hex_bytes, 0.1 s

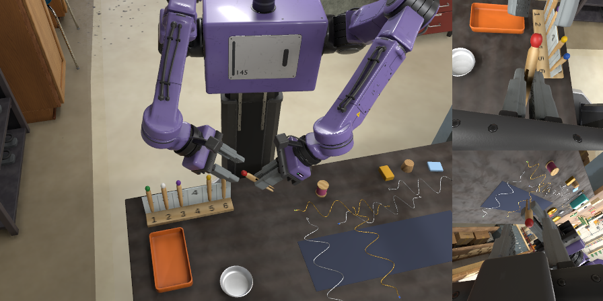R 20 755 621, 72 70 3, 28 -33 90, 38. L 85 805 625, -69 72 -3, -5 0 100, 12. Base. Camera 999, 0 74 67, 100 0 0

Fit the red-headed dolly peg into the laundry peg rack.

8057FE875800800800988800800800800800800FFF800800800
